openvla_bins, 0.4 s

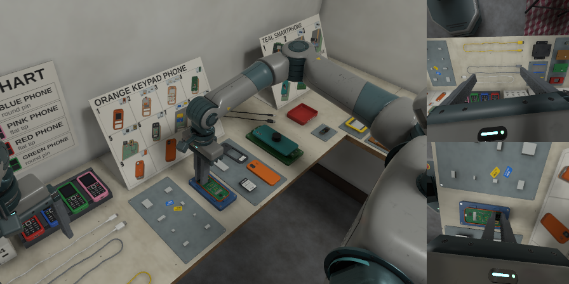R -38 114 1037, -4 74 67, -69 -51 52, 14. L -339 215 620, -4 74 67, -63 50 -59, 128. Base. Camera 1616, 4 -74 -67

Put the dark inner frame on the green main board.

129 122 124 128 128 128 29 128 128 128 128 128 128 255 128 128 128
